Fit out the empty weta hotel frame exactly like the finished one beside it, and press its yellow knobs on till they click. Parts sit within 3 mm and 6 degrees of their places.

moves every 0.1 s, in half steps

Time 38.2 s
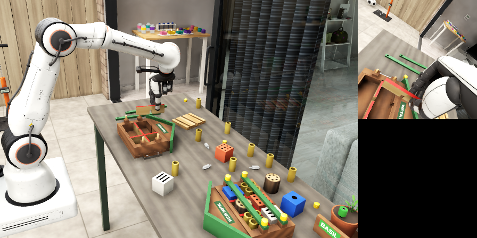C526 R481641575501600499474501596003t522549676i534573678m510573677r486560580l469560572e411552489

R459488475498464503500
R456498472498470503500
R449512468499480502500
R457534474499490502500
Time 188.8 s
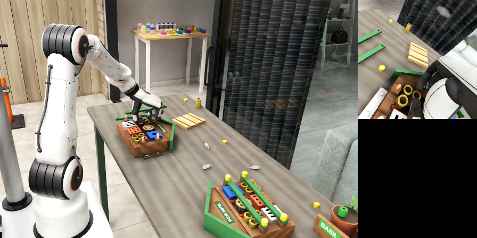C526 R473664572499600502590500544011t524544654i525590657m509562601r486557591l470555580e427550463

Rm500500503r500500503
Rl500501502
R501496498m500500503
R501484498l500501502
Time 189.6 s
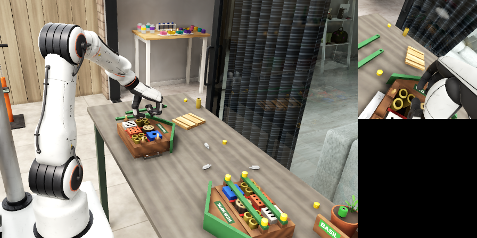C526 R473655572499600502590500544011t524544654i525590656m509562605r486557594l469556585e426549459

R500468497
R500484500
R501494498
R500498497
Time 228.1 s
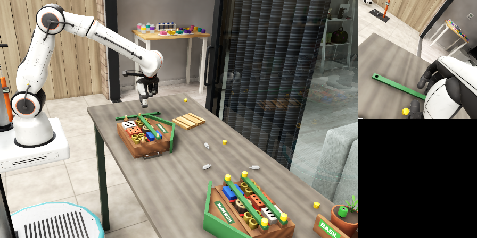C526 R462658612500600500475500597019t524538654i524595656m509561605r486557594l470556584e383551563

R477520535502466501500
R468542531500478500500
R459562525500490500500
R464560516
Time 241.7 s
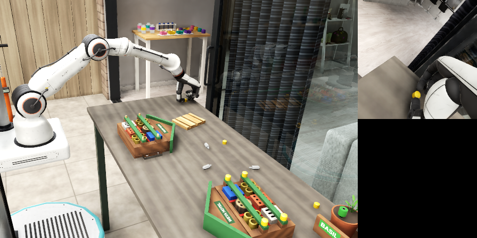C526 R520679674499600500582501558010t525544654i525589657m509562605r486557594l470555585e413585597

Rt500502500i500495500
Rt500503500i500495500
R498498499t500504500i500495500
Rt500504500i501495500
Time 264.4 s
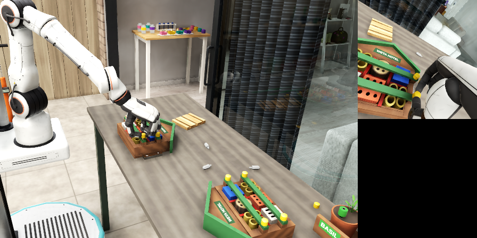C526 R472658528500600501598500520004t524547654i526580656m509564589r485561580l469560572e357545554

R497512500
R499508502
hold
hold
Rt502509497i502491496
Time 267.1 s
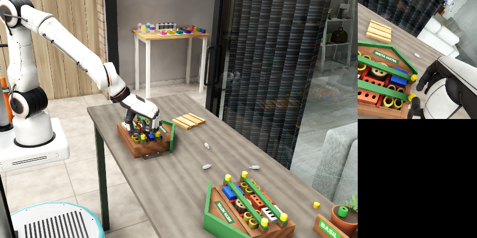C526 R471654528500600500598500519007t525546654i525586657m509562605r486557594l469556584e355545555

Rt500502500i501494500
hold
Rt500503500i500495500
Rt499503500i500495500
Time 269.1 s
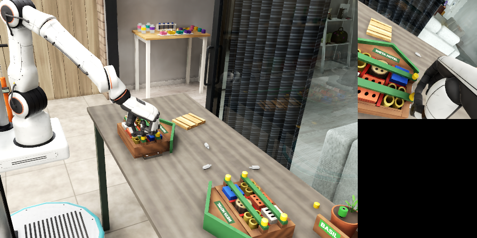C526 R472656528500600500598500519000t524557652i527572653m510562595r486558585l470558576e357545554

R496522502t502505499i500498500m500500501r500500501l501499501
R496508502t501494502i498510503m500498505r500499503l501498505
R494498501t501487504i497518504m499500510r500499508l500499505
R497488500t500486503i497518504l500499503
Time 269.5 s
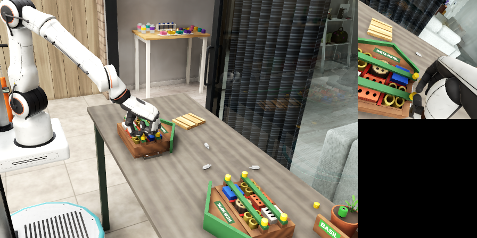C526 R471656528499600500598501520002t525549654i525585656m509561602r486556590l470556580e356545554

R499488502t500488503i498512502r499501505l500500502
R499490502t500496500i500503500m500500502r500500503l500500502
Rr500500502l500500503
R500502500m500500501r500500501
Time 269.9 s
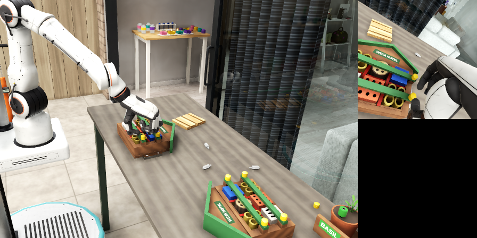C526 R471654528500600500598500520013t524542655i525591657m509561605r486557594l469556583e355545554

R500510500t500501500
R499518502
R498520503
R498518503
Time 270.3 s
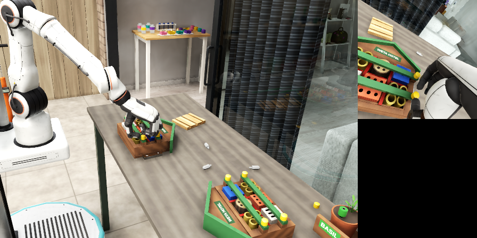C526 R471658528500600500598501520012t524543655i525591657m509562605r486557594l469556584e357545554

R498512503
hold
hold
R498498499
Rt500502500i500497500
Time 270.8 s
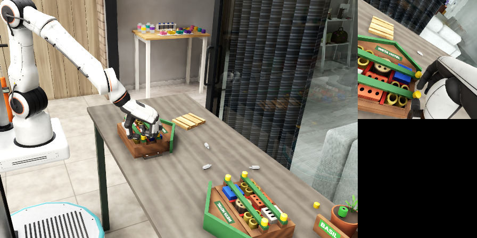C526 R471659528500600500598500520012t524543655i525591657m509562605r486557594l469556584e357545554

Rt500504500i500495500
Rt500504500i500495500
Rt500503500i501495500
Rt500502500i501494500
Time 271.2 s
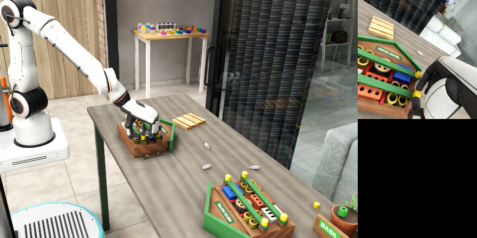C526 R471659528500600500598500520006t524547655i526585657m509562605r486557594l469556584e357545554

Rt500497500i501494500
Ri500498500
Rt500501499i500499498m500500499r500501498
Rm500500497r500501497l501500498
R499496502t500504500i500498499m500500496r500501496l501500497
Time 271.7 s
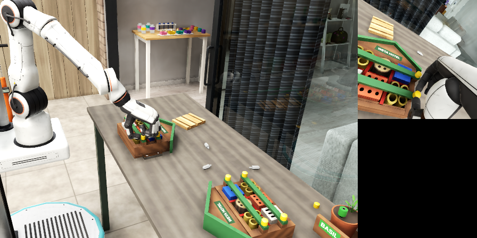C526 R471659528500600500598500520005t524546654i526583656m509562604r486558592l469556583e357545554

R500492500t500502500
R500490500m500500498r500500498
R500492500l500500499
R500494500m500500499
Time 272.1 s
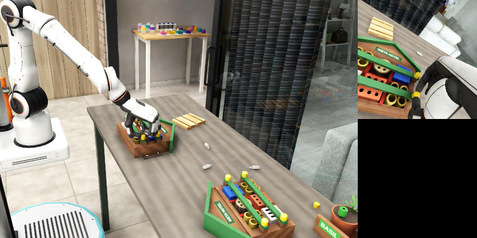C526 R471658529500600500598500520004t524547655i526583657m509562601r486558589l470556581e357545554

Rt500502499i500498499
Rm500500499
hold
R497496500
R497480500t500501500i500499500
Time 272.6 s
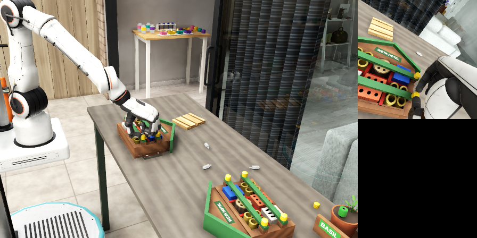C526 R471657529500600500598500520003t524548654i526582657m509562600r486557589l469556580e356545554

R497464500t500499500i500501500m500500501
R500460500t500497500i500504500r500500501
R500466500t500492500i499510500m500500503r500500502l500500502
R500480500t499488502i498513500m500500503r500500503
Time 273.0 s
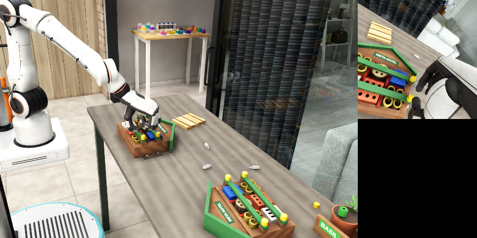C526 R471651528500600500598500520006t524546654i526584656m509562601r486557590l469556581e353545555

Rt499492501m500500503r500500503l500500502
Rt500496500m500500503l501500502
Ri500502500r500500502
hold
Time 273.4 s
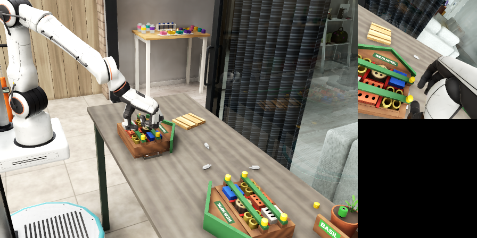C526 R471649528500600500598500520021t524536655i524596657m509562605r486557593l470556584e353545555

hold
Rl500499501 B501496500
B502489500
B503480500
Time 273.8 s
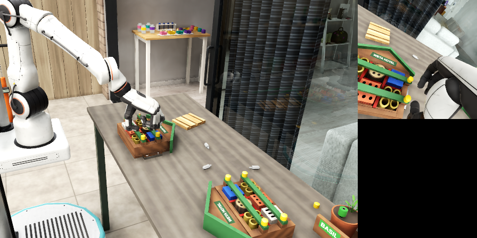C526 R473649526500600500598500520021t524536655i524597657m509562605r486557594l470555585e354545554

B504472500
B505465500
B507459500
B508452500
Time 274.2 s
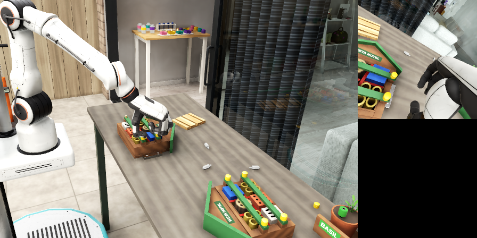C526 R482649513500600500598500520021t524536655i524597657m509562605r486557594l470555585e363545542

B508446500
B509441500
B510438500
B510434500
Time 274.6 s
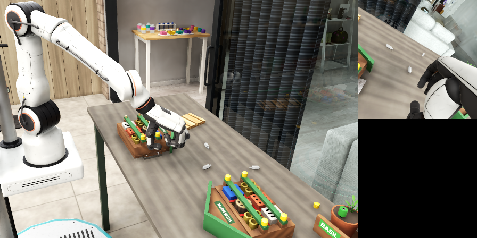C526 R497649491500600500598500520021t524536655i524597657m509562605r486557594l470555585e377545521

B510432500
B511430500
B511430500
B511430500
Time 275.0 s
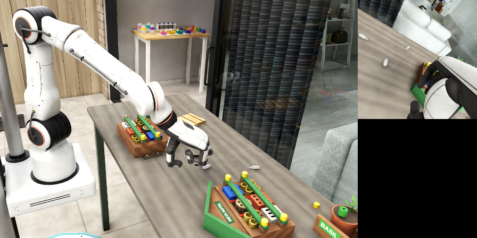C526 R515649466500600500598500520021t524536655i524597657m509562605r486557594l470555585e395545496

B511432500
B510434500
B510437500
B509441500
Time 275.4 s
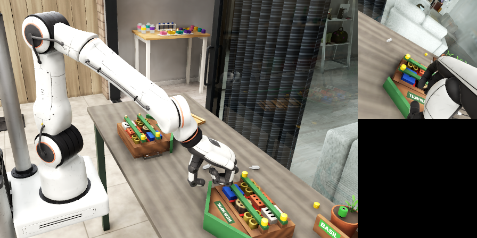C526 R532649443500600500598500520021t524536655i524597657m509562605r486557594l470555585e412545472

B508447500
B507452500
B507459500
B506466500
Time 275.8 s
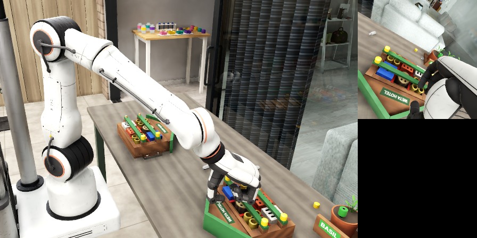C526 R542649427499600500598500520021t524536655i524597657m509562605r486557594l470555585e424545455

B504473500
B503481500
B502489500
hold
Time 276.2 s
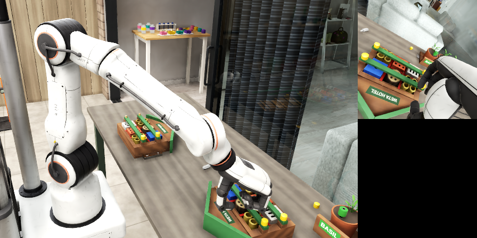C526 R548649420499600500598501520021t524536655i524597657m509562605r486557594l470555585e430545447

hold
R517488510
R540478520
R562480531496494499500
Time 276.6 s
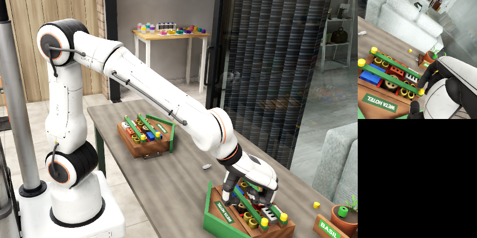C526 R552647422500600500598500520021t524536655i524597657m509562605r486557594l470555585e432545447

R578490540491486496500
R590496546489484495500
R595500550489482492500
R595502550489482492500
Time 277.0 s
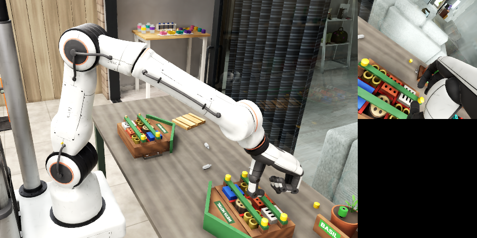C526 R573646433503600491595500532021t524536655i524597657m509562605r486557594l470555585e445547444

R595504550489482492500
R598504549489482492500
R596502548489482492500
R598502549488482489500
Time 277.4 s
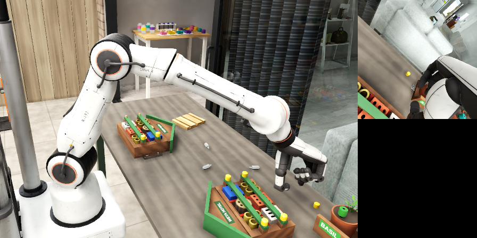C526 R595647443508598483589501545021t524536655i524597657m509562605r486557594l470555585e462552445

R596502548488484489500
R593504549489482492500
R592508547489482492500
R582530540492486491500
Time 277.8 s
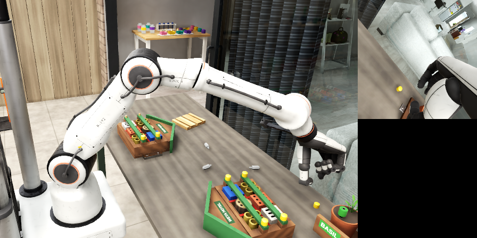C526 R615649453515596476583502555021t524536655i524597657m509562605r486557594l470555585e479561448

R565556533496492492500
R543580522499496494500
R525588511
R510574503
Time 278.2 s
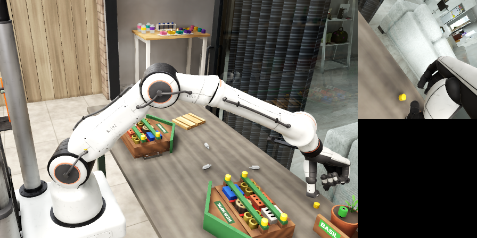C526 R624666457516595475582501558021t524536655i524597657m509562605r486557594l470555585e490571450

R502550501
R497522500
hold
hold
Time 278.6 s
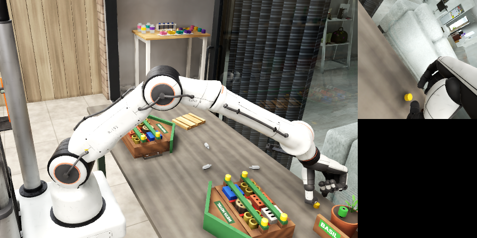C526 R624671457518595475582500558021t524536655i524597657m509562605r486557594l470555585e492573450

hold
hold
hold
R497498498
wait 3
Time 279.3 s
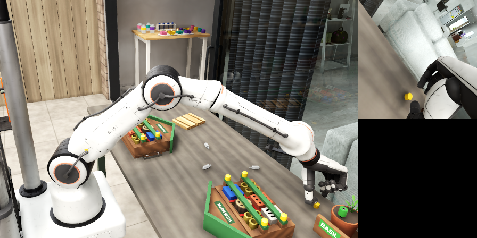C526 R624671457518595475582500558021t524536655i524597657m509562605r486557594l470555585e492573449

R498514496t500505500i500495500
R498530496
R498536496i500495500
R498526499498500499500i501495500
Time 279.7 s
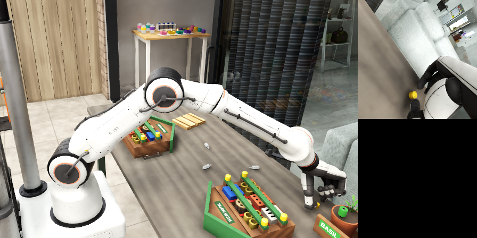C526 R624675457517595475582500558015t524541655i524592657m509562605r486557594l470555585e493574449

R497514500t501501500i501495500
Rt500502500i500495500
Rt500503500i500495500
Rt500504500i501495500
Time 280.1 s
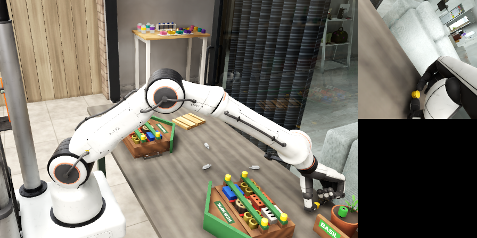C526 R624678456518595474582500558010t524543655i525586657m509562605r486557594l470555585e494575449

R498500499t500504500i501495500
Rt500504500i501495500
Rt500499500i500499500
Rt500503498i500496498m500500499r500500498l500501499
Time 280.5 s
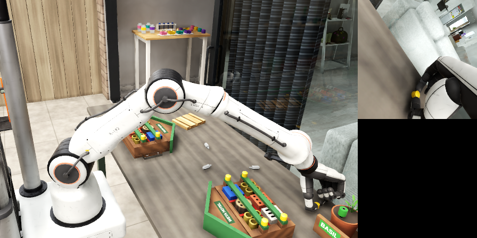C526 R624678456518595474582500558005t524546655i526582657m509562605r486557594l470555585e494575449

Rt501508496i501492496m500500496r500500496l501501496
Rt502512495i502490495m500499495r500500496
Rm500500495r500500496l501501496
R497498500t501512496i502489495m500500495r500500496l501501496
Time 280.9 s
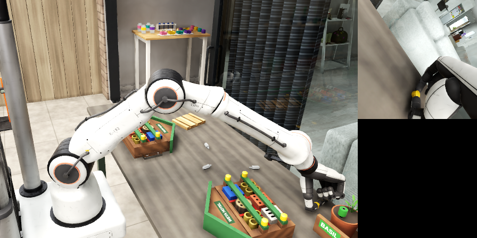C526 R624678456518595474582500558002t525547654i526581656m509561600r486557590l470556581e494575449

Rm500500496r500500496
Rt501510497i501491496m500500496r499501496l500501497
Rm500500496r499501496l500501497
R496486502m500500496r500501496l500501497
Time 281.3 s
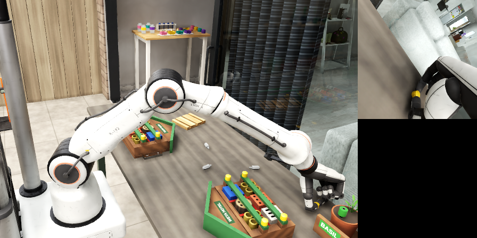C526 R624678456518595474582500558002t524548654i526581656m509561595r486558584l470558576e494575449

R492464504m500500496r500501496l500501497
R485438511
R472418522i502490495m500502498r499502498l500501498
R457424535500492500500
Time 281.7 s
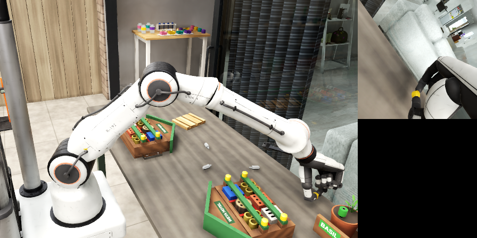C526 R621667459518595474582500558002t524548654i526581656m509562590r486559581l469559573e488569450

R442450545499480502500t502511495i502489494m500502498r499502499
R432476549500472503500m500501499
R422486559500468503500
R416486565502466501500r500501499
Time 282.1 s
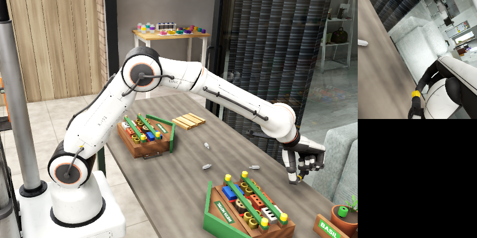C526 R607659470523595478569500572003t524548654i526581656m509564589r485560580l469559572e477560452

R413488568502466501500
R412488567500466503500
R412490567500464503500
R413490565502464504500
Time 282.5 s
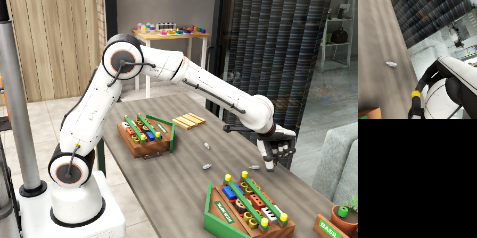C526 R589657485529594484549500587003t524548654i526581656m509564589r486561579l469559572e465553453

R414490566502466504500
R414488566502466504500
R414488566500466503500
R414488563500464503500
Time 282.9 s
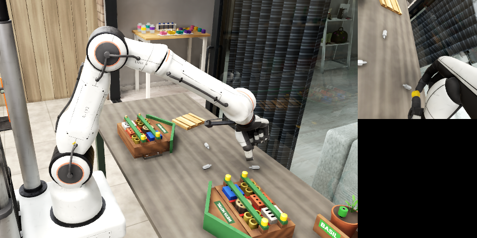C526 R571655499531595491525500597003t524548654i526581656m509564589r486561579l469559572e455549454

R413490565502464504500
R414490566502466504500
R416488565500466503500
R414488566500464503500
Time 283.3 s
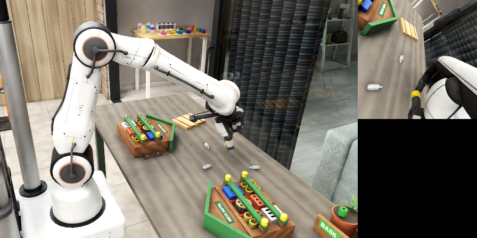C526 R552652514532595499500501600003t524548654i526581656m509564589r486561579l469559572e446547455

R416488565500464503500
R416488567502464504500
R416488565502466504500
R414490566500466503500
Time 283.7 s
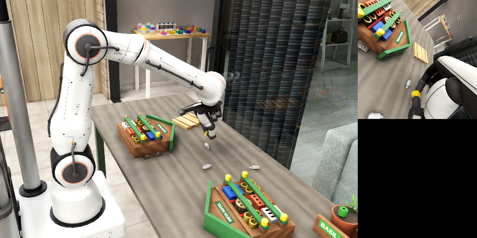C526 R534650528531595507474501597003t524548654i526581656m509564589r486561579l469559572e441546455

R417488566502464501500
R417488566503464502500
R416488565502464504500
R414490566500464503500
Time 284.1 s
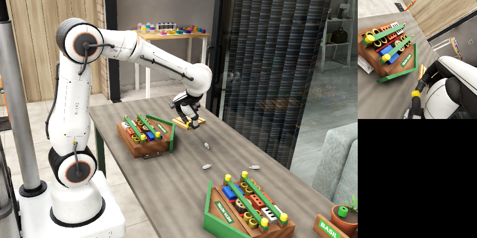C526 R516647543528595515450501586003t524548654i526581656m509564589r486561579l469559572e438546456

R417488566500466503500
R417488566500466503500
R416488567502464504500
R416490567502464504500
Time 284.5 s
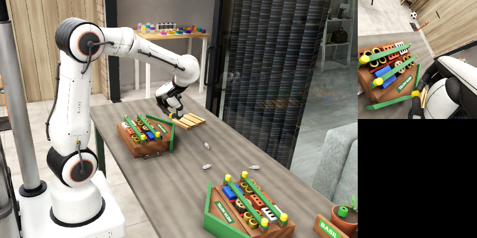C526 R497645557523595521429501571003t524548654i526581656m509564589r486561579l469559572e438546459

R418488569502464501500
R417488566502466501500
R417488566502466504500
R422490562502464504500
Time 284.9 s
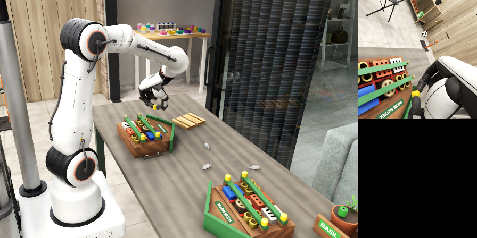C526 R479643572516595526414501551003t524548654i526581656m509564589r486561579l469559572e440547466

R430492555502462501500
R436506550502470501500
R441532546
R454548536
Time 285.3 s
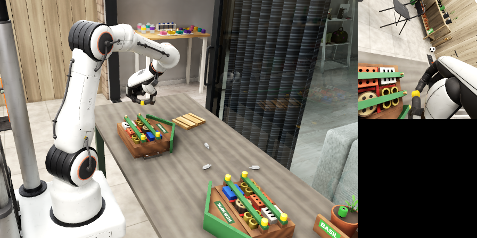C526 R465645583511595529405501532003t524548654i526581656m509564589r486561579l469559572e442550475

R476546519
R492530504
R500514497
hold
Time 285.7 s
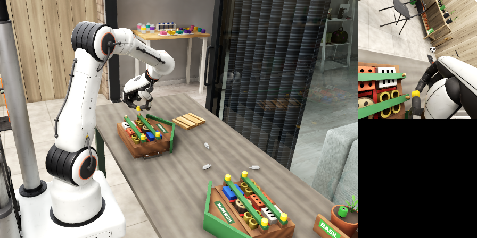C526 R461652586510595529405500532003t524548654i526581656m509564589r486561579l469559572e442551477

hold
hold
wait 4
R502506497
R505512496
